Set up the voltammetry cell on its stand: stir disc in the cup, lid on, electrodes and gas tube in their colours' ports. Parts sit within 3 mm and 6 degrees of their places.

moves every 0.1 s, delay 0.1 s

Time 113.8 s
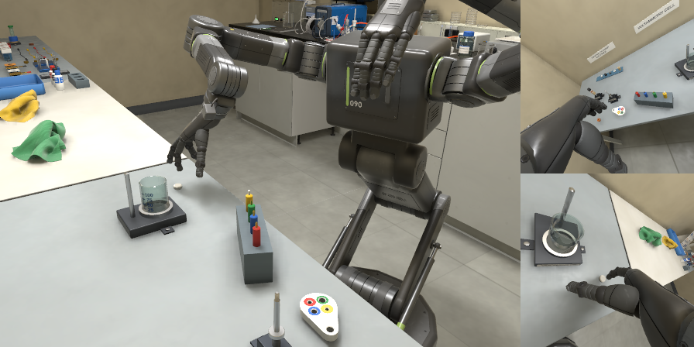C525 R462605490520597511404517522083t589529603i529609620m504644611r485572624l464563607e457540555 L544542431500600500561500579096t515512623i521394624m504394625r487393622l472396602e629528435

Rt491474503r502487495l504490496
Rt491475502r502487494l504490495
Rt493483501r502488494l504490495
R501504501t499493498r501495498l501496498
R501511501501500499500t497497501r500496497l501497498
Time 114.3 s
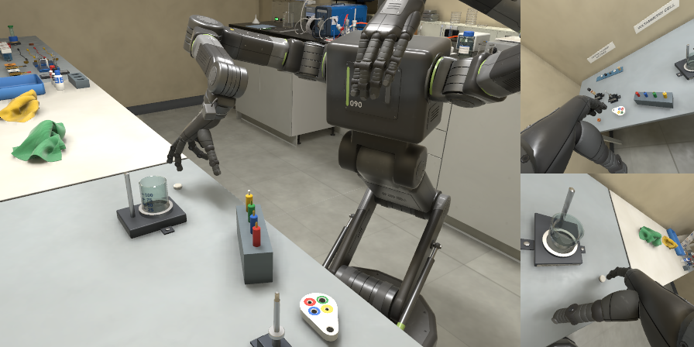C525 R462605490520597511404517522096t578492607i529609620m504644611r488550615l470546600e457540555 L544542431500600500561500579096t515512623i521394624m504394625r487393622l472396602e629528435

R501518501t494498503r500496497l499497498
R500521500500500500500t492498505l497496498
R500521500t492498504r501496497l497496498
R501518501t492499504r501496497l496496498
R501512501t493499503r501496497l496496498
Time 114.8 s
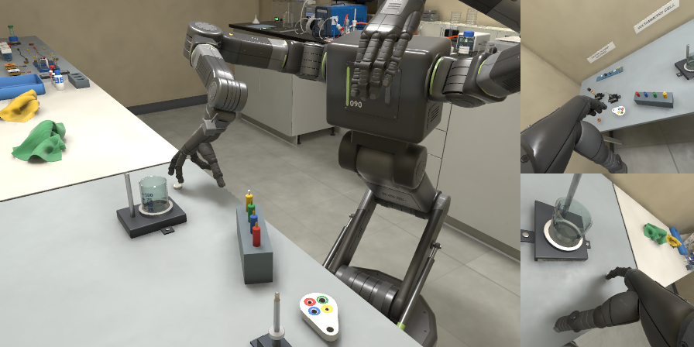C525 R461614490520597512404517522096t570488611i529609620m504644611r489544611l473547599e456544553 L544542431500600500561500579096t515512623i521394624m504394625r487393622l472396602e629528435

Rt493499503r500496497l496496498
R500500500t491499503r500496497l496496498
Rt490499504r500496497l496496498
Rt490500503r500496497l496496498
Rt490500503r500496497l496496498
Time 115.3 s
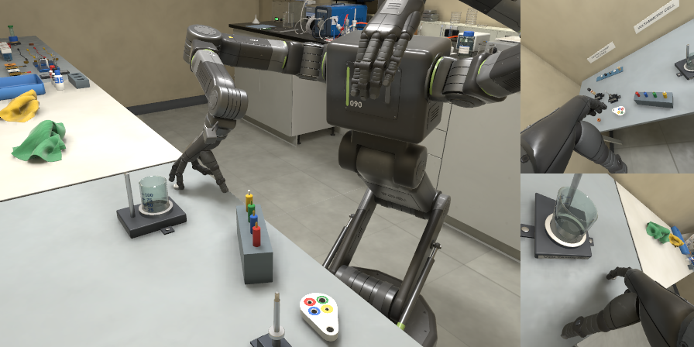C525 R462618490520597512404517522096t555486617i529609620m504644611r490536606l472549598e456546553 L544542431500600500561500579096t515512623i521394624m504394625r487393622l472396602e629528435

R501500501t490499503r500497496l497497498
Rt490499503r500497496
R500501501t490500502r501497496l497497498
R500501501t492500502r501497496l497497498
R500502501t492500501r501497496l497497498
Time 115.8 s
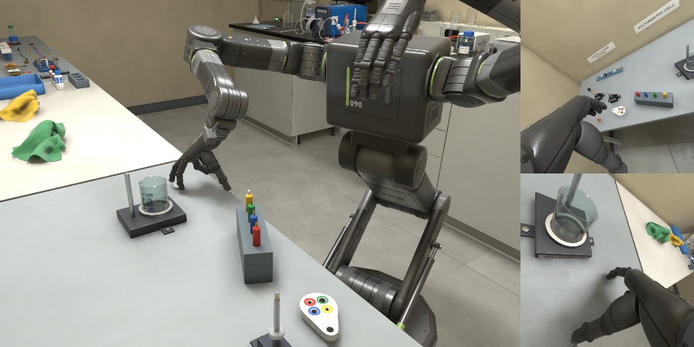C525 R462618490520597512404517522096t538486621i529609620m504644611r490531600l472549597e456546553 L544542431500600500561500579096t515512623i521394624m504394625r487393622l472396602e629528435

Rt491501501r501497496l497497498
R501501501t492501501r501497496l497497498
R501499501t490501501r501497496l497497498
Rt490501501r500497496l497497498
Rt490501500r500498496l497497498
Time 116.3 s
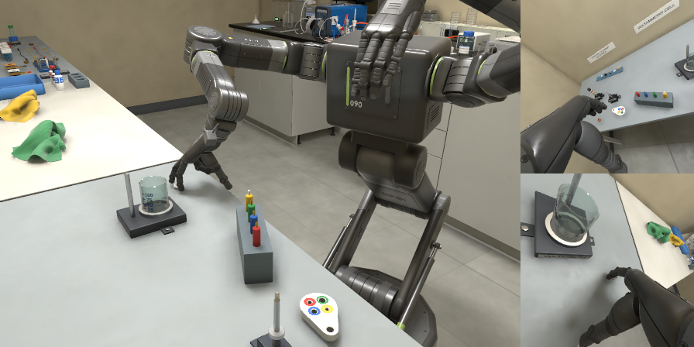C525 R462619490520597512404517522096t526487623i529610620m504644611r492527594l472550595e456546553 L544542431500600500561500579096t515512623i521394624m504394625r487393622l472396602e629528435

Rt493501500r500498496l497497498
Rr501498496l497497498
Rr501498496l497497498
Rm500495504r500499497l497497498
Rr500499498l497497498
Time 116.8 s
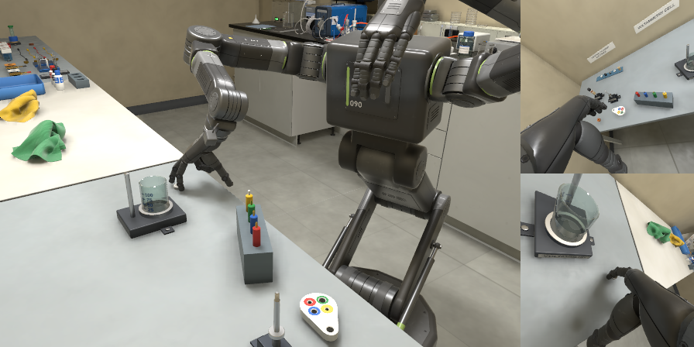C525 R462619490520597512404517522096t516488623i529610620m504644611r492523587l471550593e456546553 L544542431500600500561500579096t515512623i521394624m504394625r487393622l472396602e629528435

Rm500495504r500500498l497497498
Rm500495504l497497498
Rm500495503r500500498l497497498
Rm500495503l497497498
Rm500495503r500500498l497497498
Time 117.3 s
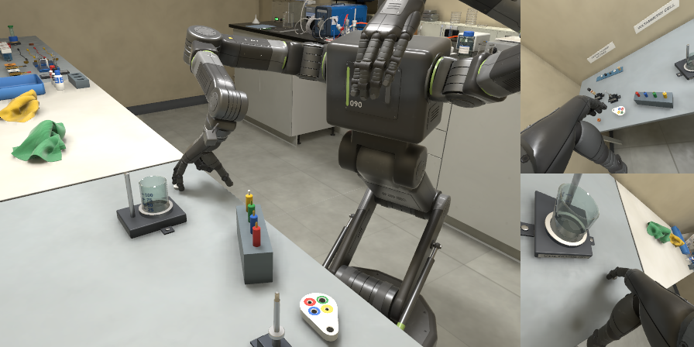C525 R462619490520597512404517522096t516488623i529609620m504635617r492523584l471551591e456546553 L544542431500600500561500579096t515512623i521394624m504394625r487393622l472396602e629528435

Rm500495503l497497498
Rm500495503l497497498
Rm500495503r500500499l497497498
Rm501495503l497497498
Rr500501499l497497498
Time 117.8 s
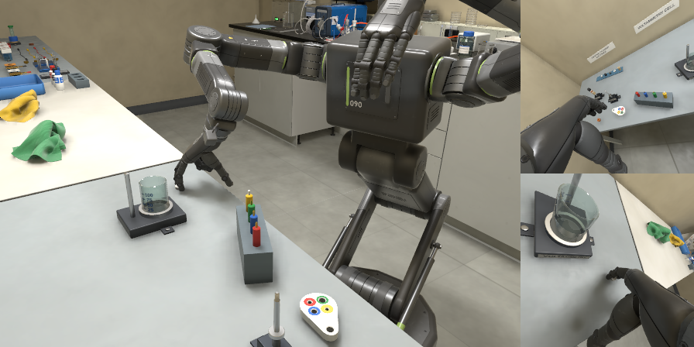C525 R462619490520597512404517522096t516488623i530609620m503630620r492523582l471552590e456546553 L544542431500600500561500579096t515512623i521394624m504394625r487393622l472396602e629528435

Rr500501499l497497498
Rm502498501r500500499l497497498
Rr500500498l497497498
R501494500i499501500m502499500l497497498
R501486500499499499500l497497498
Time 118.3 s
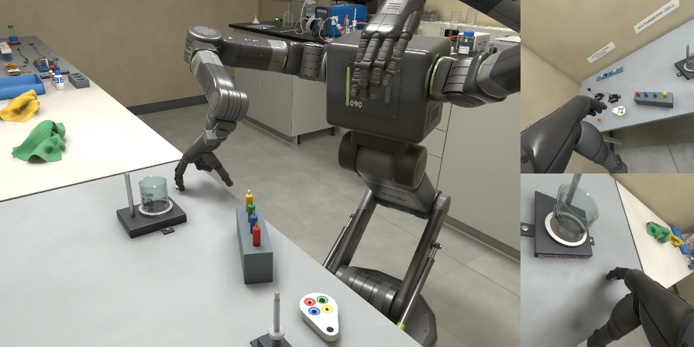C525 R462619490520597512404517522096t516488623i530608620m503629621r492523580l471553588e456546553 L544542431500600500561500579096t515512623i521394624m504394625r487393622l472396602e629528435

R499475496498495499500i499500500r500501499l497497498
R497466491497491499500l497497498
R495464484496488498500m502499501r500500499l497497498
R493466477495485497500i499501499r500500498l497498498
R492469470495484497500l497498498
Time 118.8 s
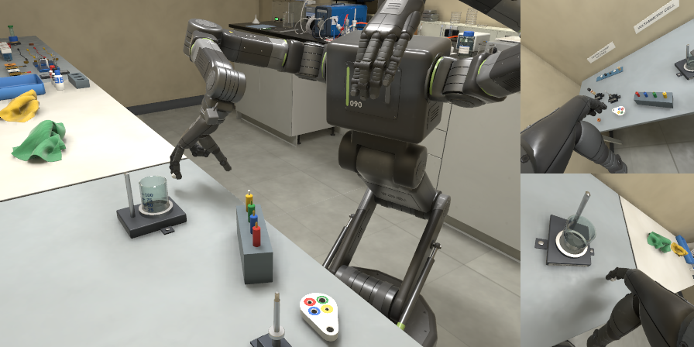C525 R460605485521597510402521508096t516488623i530607621m504629621r492524578l470553586e457541554 L544542431500600500561500579096t515512623i521394624m504394625r487393622l472396602e629528435

R491471465494484497500i499502499l497498498
R491475465494484497500i499502500r500501499l497498498
R491479469494484497500l497498498
R493488476495486498500r500501499l497498498
R495496481496490498500i499501500r500500498l497498498
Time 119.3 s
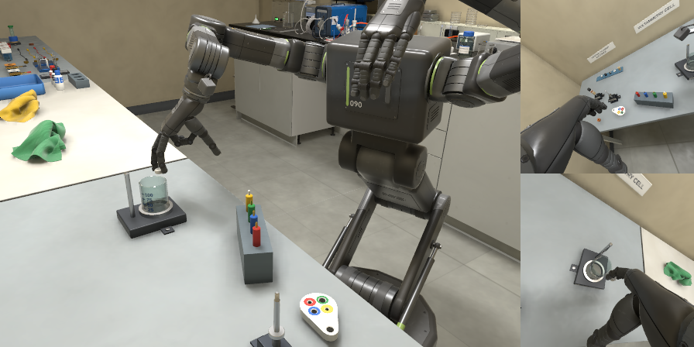C525 R456592468525597508406526477096t516488623i530608620m504629621r492525576l469555584e459539549 L544542430500600500561500579096t515512623i521394624m504394625r487393622l472396602e629528435

R497501488498494499500l497498498
R499500495r499500498l497498498
Rl497498498
Rr500501499l497498498
Rr500501499
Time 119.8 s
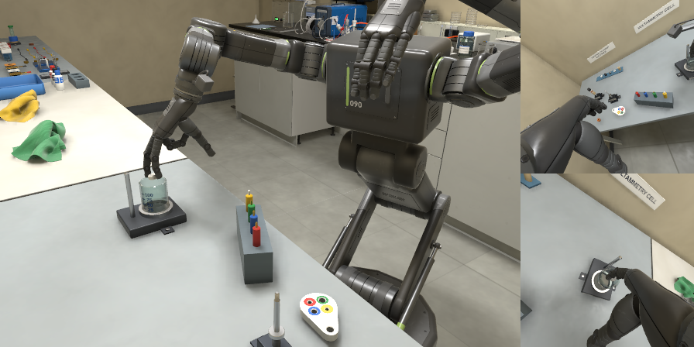C525 R455592463526596508409527470096t516488623i530608621m504629621r491525573l469556582e459540547 L544542430500600500561500579096t515512623i521394624m504394625r487393622l472396602e629528435

Rr500501499l498498498
R500500501r500501499
R500506501499501500500r500501499l498498498
R500511501r500501499l498498498
R500515501r500501498
R500515501l498498498
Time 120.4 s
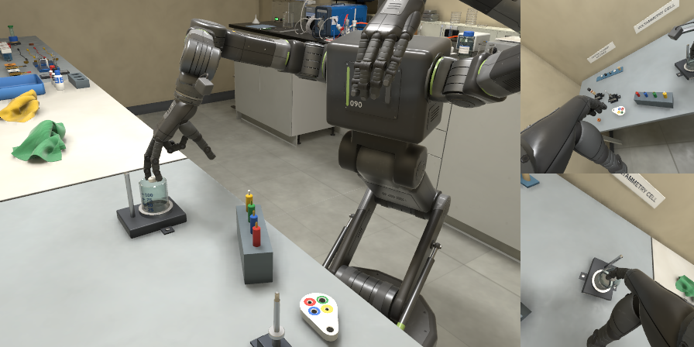C525 R455595463526596507408526470096t516488623i530608621m504629621r491527571l469557579e459542547 L544542431500600500561500579096t515512623i521394624m504394625r487393622l472396602e629528435

R501515501r500501498l498498498
R501515501l498498498
R501515501r500501498l498498498
R500514501l498498498
R500513501l498498498
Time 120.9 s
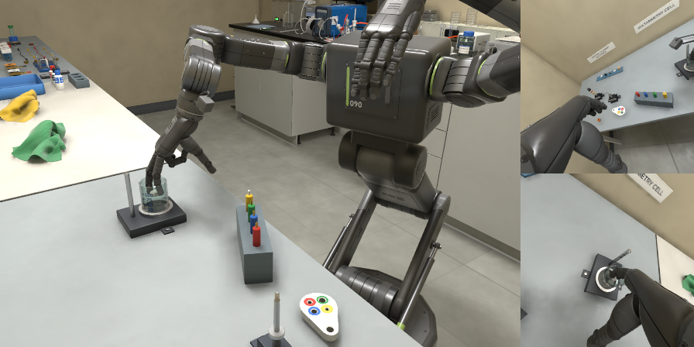C525 R455604463526596507408526470096t516488623i530608621m504629621r491529568l469557577e458546547 L544542431500600500561500579096t515512623i521394624m504394625r487393622l472396602e629528435

R501512501r500501499l498498498e500503498
R501510500l498498498
R501508500r500501499
Rr500501499l498498498
Rr500501499
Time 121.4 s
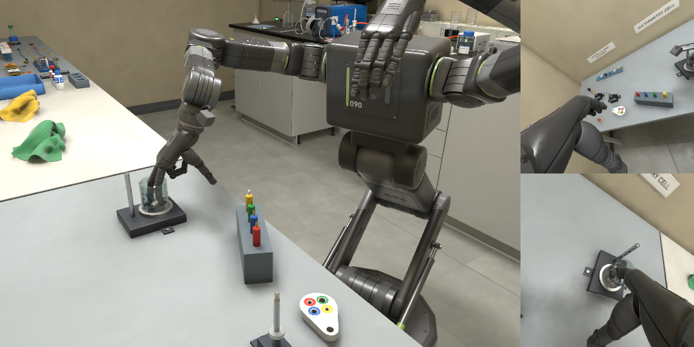C525 R455610463526596507408526470096t516488623i530608621m504629621r491530567l469557575e458547547 L544542431500600500561500579096t515512623i521394624m504394625r487393622l472396602e629528435

Rr500501499l498499498
Rr499501499
Ri499502499m501501500r499501499
R500499501m501504498r500501499
Rm501505497r500501499l498498499
Rm501505497r500501499
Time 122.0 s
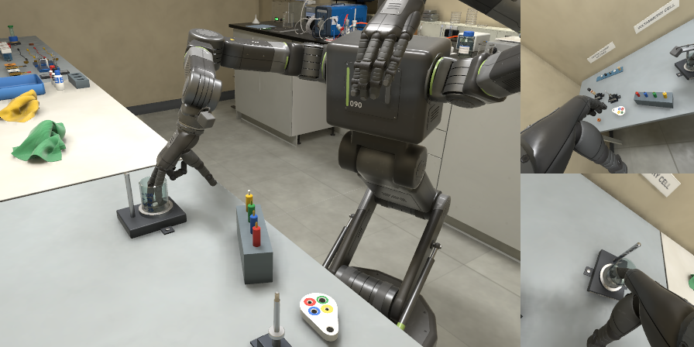C525 R455610463526596507408526470096t516488623i530609620m504633619r491532564l468558573e458547547 L544542431500600500561500579096t515512623i521394624m504394625r487393622l472396602e629528435

Rm500505497r500501499
Rm499503498r500501499
Rm498500499r500501499l498498500
R500499501500500501500m497499500r500501499
Rm497497501r500501499
Rm497497502r500501499
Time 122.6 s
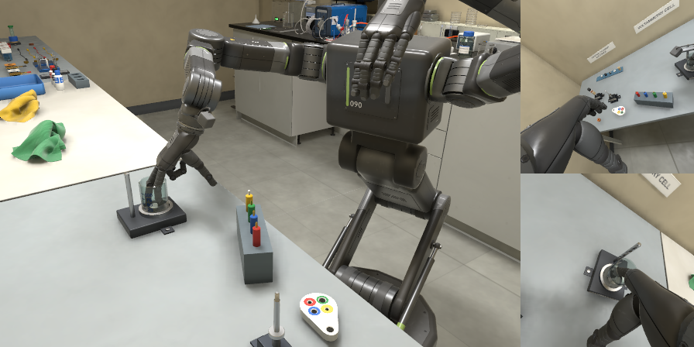C525 R455610463525597507408526470096t516488623i529610620m504635617r491534562l468558573e458547547 L544542431500600500561500579096t515512623i521394624m504394625r487393622l472396602e629528435

Rr500501499
Rm500498502r500501499
Rm502499501r500501499
Rm502502499r500501499
R501497501m502503498
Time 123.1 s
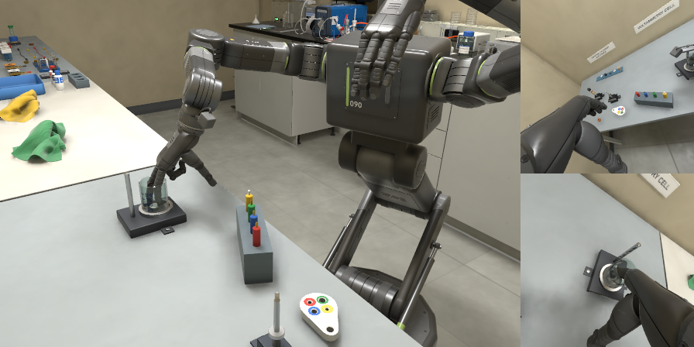C525 R455610463525597507408526470096t516488623i529610620m502631620r491536561l468558573e458547547 L544542431500600500561500579096t515512623i521394624m504394625r487393622l472396602e629528435

R501494501r500501499
R501490501m500501498
R501486501m500501499
R501483500r499501499
R502479500
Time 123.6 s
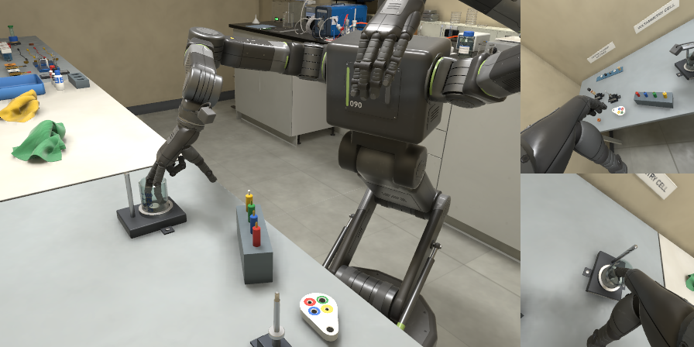C525 R455606463525597507408526470096t516488623i529610620m504635617r491537559l468558573e458545547 L544542431500600500561500579096t515512623i521394624m504394625r487393622l472396602e629528435

R502474501
R501468501
R500466501
R501469501
R501476501
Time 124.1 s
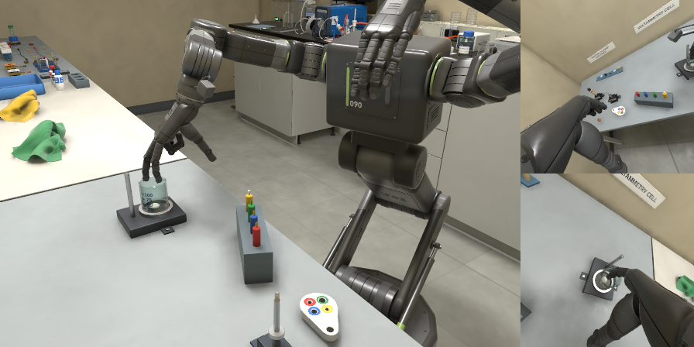C525 R455592463525597507408526470096t516488623i529610620m504635617r490538559l468558573e460539547 L544542431500600500561500579096t515512623i521394624m504394625r487393622l472396602e629528435

R501486501
hold
hold
hold
Rt508504502i500503499m500500499
Rt538528500i499512495m500504497r501497509l497499501
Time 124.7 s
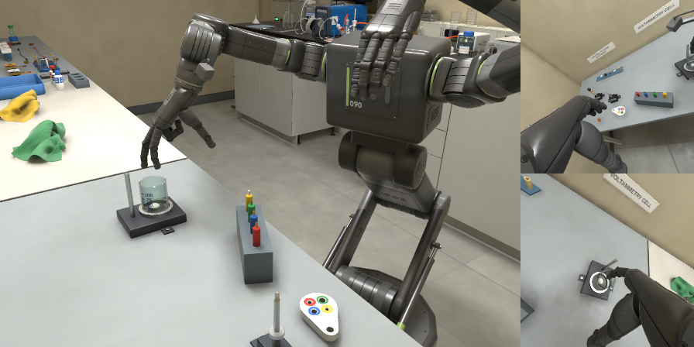C525 R455587463525597507408526470096t518489623i529610619m504635617r490538559l468558573e460538547 L544542431500600500561500579096t515512623i521394624m504394625r487393622l472396602e629528435

Rt557559486i498520490m500510493r499510544l494504513
Rt547582465i498523485m500514489r495559561l489524525
Rt506585454i499521483r492605528l491553515
Rt481560464m500507493l497553499
Rt487525483i500506493m500505496r498544481l501532490
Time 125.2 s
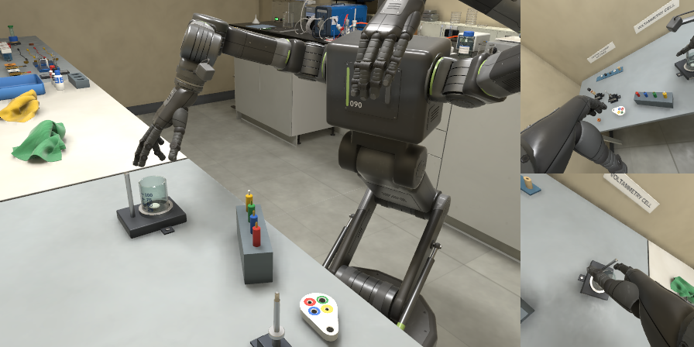C525 R455587463525597507408526470044t574586584i527640601m504649606r484617618l455599599e460538547 L544542431500600500561500579096t515512623i521394624m504394625r487393622l472396602e629528435

Rt493505498i500499500m500500501l502510494
Rt497494508i501492508m500469520r501486509l502500501
Rt489488515i501479518m501412515r504435515l506472515
Rt480483516i502474519m501395471r507403481l515431504
Rt475485510m501429440r506423448l518425468
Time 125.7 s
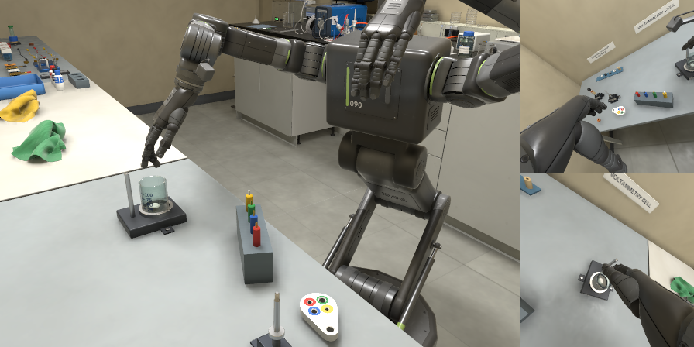C525 R455587463525597507408526470000t551588591i529623615m505563615r487569616l467583605e460538547 L544542431500600500561500579096t515512623i521394624m504394625r487393622l472396602e629528435

Rm501477450r504467447l510453453
Rt491497501i500494503r501496473l506489465
Rt499497500m500501494r500500492l503500489
Rt498498501i497498501r500501495l502501496
Rt498496505i497506498
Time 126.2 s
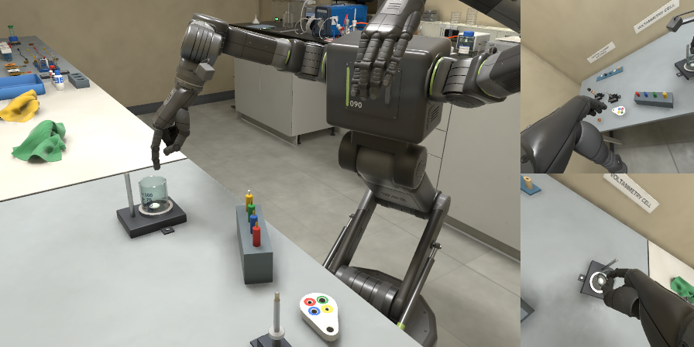C525 R455587463525597507408526470000t533579594i528611621m505541564r490537562l478536557e460538547 L544542431500600500561500579096t515512623i521394624m504394625r487393622l472396602e629528435

Rt503492509i497506498
Rt505492508i497505497l500500499
Rt505491508i498504498
Rt502491508i499505497
Rt501490508i500505497
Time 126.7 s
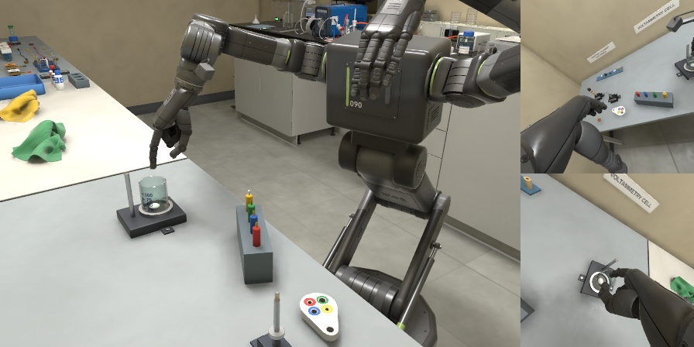C525 R455587463525597507408526470000t537567607i524620617m505541564r491537560l479537555e460538547 L544542431500600500561500579096t515512623i521394624m504394625r487393622l472396602e629528435

Rt501490507i500504498
Rt501489507i501505497
Rt500489506
Rt500489506
Rt500488505i500502498
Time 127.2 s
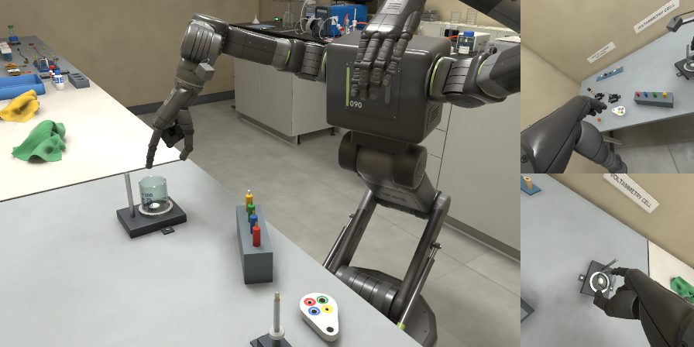C525 R455587463525597507408526470016t538552617i525626613m505541564r491537560l479537555e460538547 L544542431500600500561500579096t515512623i521394624m504394625r487393622l472396602e629528435

Rt501488505i500503498
Rt500488504i500504497
R500498501500500499500t500466505i501509493
R500497501501500497500t500468503
R500496501502500494500t499471501i501506494
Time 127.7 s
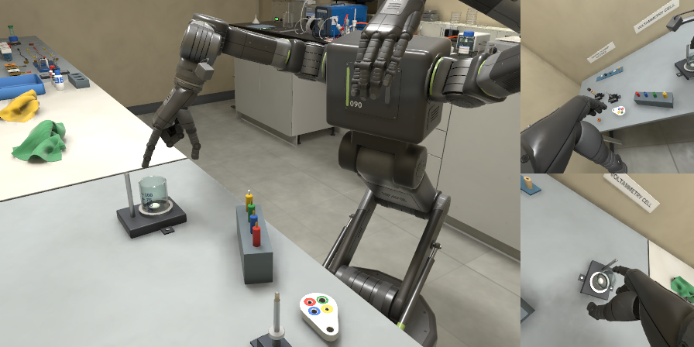C525 R455587463527596507408528471057t538516626i526635606m505541564r491537560l479537555e460538547 L544542431500600500561500579096t515512623i521394624m504394625r487393622l472396602e629528435

R500495502503499491500t499475497i500505495
R500494503504500488500t499480496i500505495
R499493503504500487500t499485496
R499493503504500487500i501504495
R500493503504500487500i501504495
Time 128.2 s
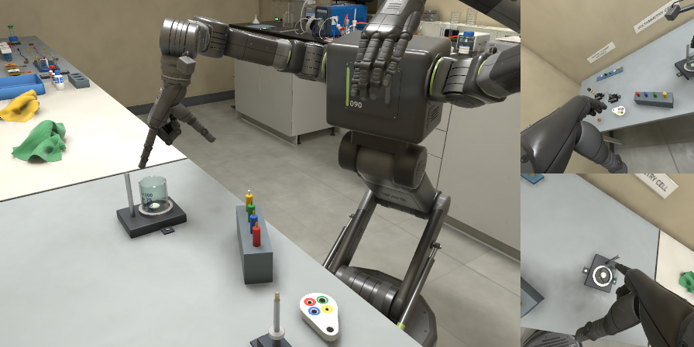C525 R455584464543589513415545472088t537488622i526641600m505541564r491537560l478537555e461539544 L544542431500600500561500579096t515512623i521394624m504394625r487393622l472396602e629528435

R500493503504500487500i501504495
R500493504504500487500i500504495
R500493503504499487500i500504495
R500493503504499488500
R501494503504500489500i500501498
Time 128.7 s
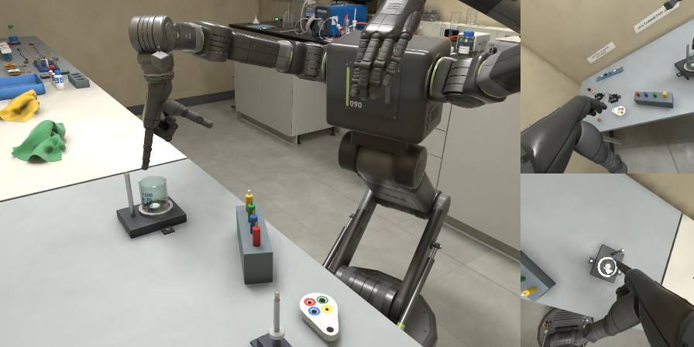C525 R456581465562575520428566476092t537486621i527645595m505541564r491537560l478537555e464541538 L544542431500600500561500579096t515512623i521394624m504394625r487393622l472396602e629528435

R501496503503500491500
R500497503502500494500i500498502
Ri500498502
Ri500498502
R501499501500500500500
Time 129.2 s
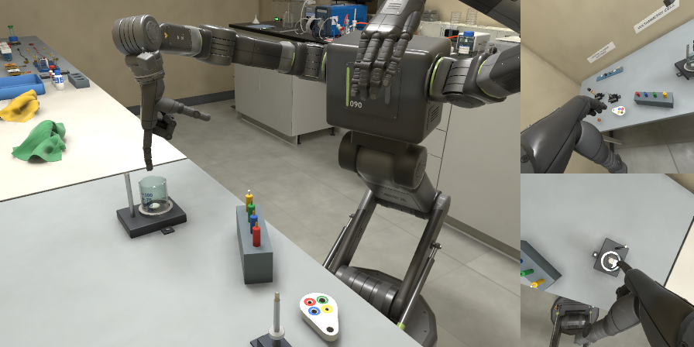C525 R456579466571567523436574479091t537486621i527643596m505541564r491537560l478537555e467542533 L544542431500600500561500579096t515512623i521394624m504394625r487393622l472396602e629528435

hold
Rt503500500i500500501
R500506501t504500499
R500517501t501500500i500500501
R500525502t498500500i500501499
R500528502t499500500i500501498
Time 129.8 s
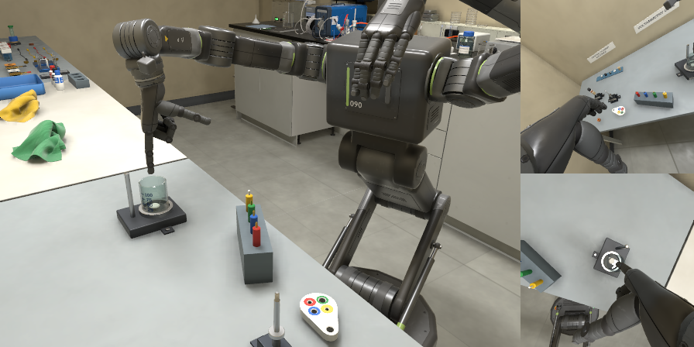C525 R456584466571567523436574479091t539486621i527644597m505541564r491537560l478537555e465545534 L544542431500600500561500579096t515512623i521394624m504394625r487393622l472396602e629528435

R501526501i500501498
R501525501t503500500
R501520501t503500500i500502498
R500515501t500499500i500502498
R501508501t496500501
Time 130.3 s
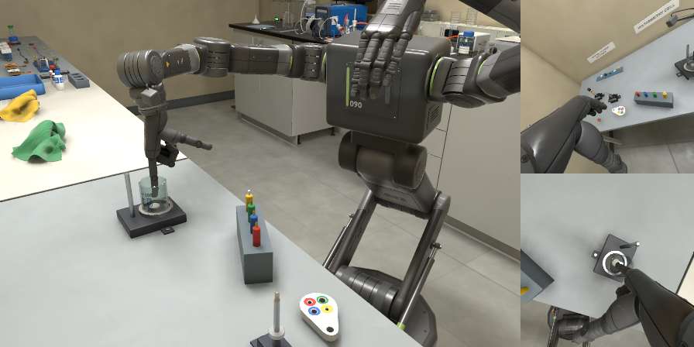C525 R456596466571567523436574479091t541486621i527644597m505541564r491537560l478537555e463551536 L544542431500600500561500579096t515512623i521394624m504394625r487393622l472396602e629528435

Ri500501498
hold
hold
R499500499i500502498
R498502499i500502498
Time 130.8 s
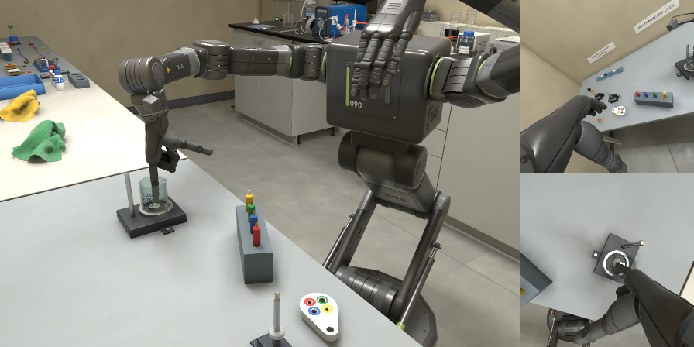C525 R456598466571567523436574479090t537486622i526643598m505541564r491537560l478537555e463551536 L544542431500600500561500579096t515512623i521394624m504394625r487393622l472396602e629528435

R499503499
R501502501i501501498
R502500502
R502499504
R502497503i500502498
